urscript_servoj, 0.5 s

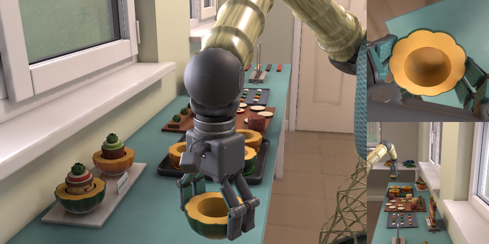R joints 124 -15 38 62 -25 -66 28, 830 245 80, 0 0 -100, 29 -96 0, 98. Torso joints 424. Camera 1085 738 431, -36 -88 -32, -92 39 -4
servoj([2.1636, -0.2668, 0.6589, 1.0787, -0.4421, -1.1555, 0.4929])
rq_move(31)
set_torso([0.424])

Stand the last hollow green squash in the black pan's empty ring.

servoj([2.3519, -0.1657, 0.7054, 1.3442, -0.4269, -1.1126, 0.5392])
rq_move(34)
